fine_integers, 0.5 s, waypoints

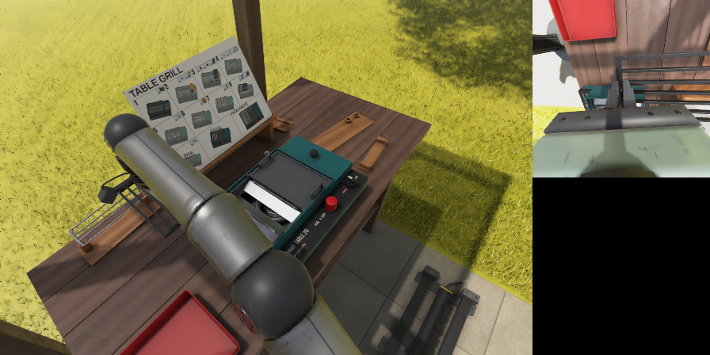R 688 -72 246, -15 0 -99, 99 2 -15, 7. Base. Camera 265 39 775, 48 -46 -75, -74 -67 -7
68754,-7249,24572,-21213,-21630,1514,673,0,0,0

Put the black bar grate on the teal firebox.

61705,-15429,23152,-21418,-21653,1431,0,3,-4,0
